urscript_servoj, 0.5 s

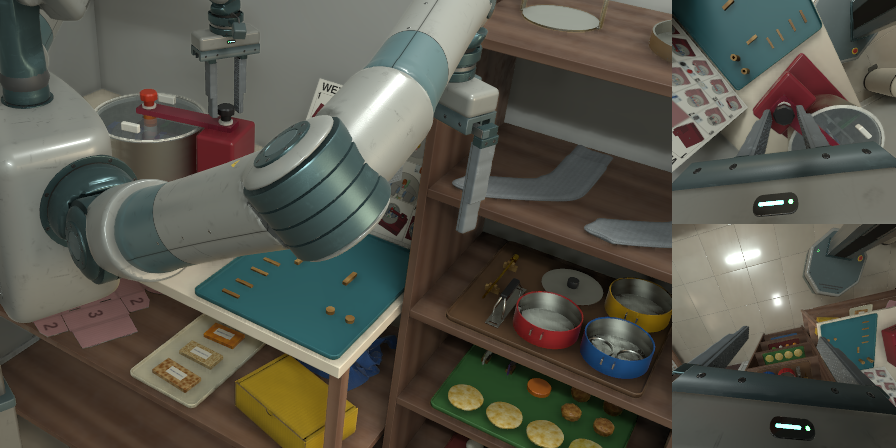R joints -2 121 29 108 -51 102 -149, 400 -450 496, 0 0 -100, 0 100 0, 128. L joints 117 52 -106 114 -73 88 -35, 532 281 294, 0 0 -100, -100 8 0, 47. Torso joints 734. Base. Camera -260 -1080 1012, 54 66 -53, 80 -60 7
servoj([-0.0304, 2.1172, 0.5110, 1.8868, -0.8899, 1.7816, -2.5955]) # right
rq_move(0) # right
servoj([2.0449, 0.9024, -1.8523, 1.9930, -1.2700, 1.5430, -0.6064]) # left
rq_move(161) # left
set_torso([0.734])
set_base([0.000, 0.000, 0.0000])

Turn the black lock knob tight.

servoj([2.1211, 0.8850, -1.9602, 1.9890, -1.2389, 1.4831, 0.5567]) # left
set_base([0.000, 0.000, 0.0002])
